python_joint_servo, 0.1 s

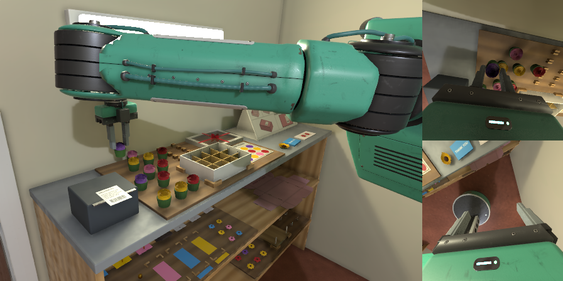R joints 144 80 -126 124 -73 100 -137, 412 -405 1074, 0 0 -100, 0 -100 0, 110. L joints 94 54 -102 77 -85 82 -144, 670 442 905, 0 -1 -100, 24 -97 1, 33. Torso joints 592. Base. Camera -106 654 1195, 77 -55 -33, -57 -82 4
right.servo_j([2.519, 1.392, -2.200, 2.172, -1.271, 1.739, -2.387])
right.gripper.move(0.110)
left.servo_j([1.638, 0.948, -1.777, 1.343, -1.490, 1.424, -2.514])
left.gripper.move(0.033)
torso.move(0.592)
base.move(0.000, 0.000, 0.000)

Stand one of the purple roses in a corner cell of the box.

right.servo_j([2.521, 1.390, -2.198, 2.169, -1.268, 1.741, -2.388])
left.servo_j([1.657, 0.933, -1.771, 1.440, -1.469, 1.422, -2.411])
torso.move(0.590)
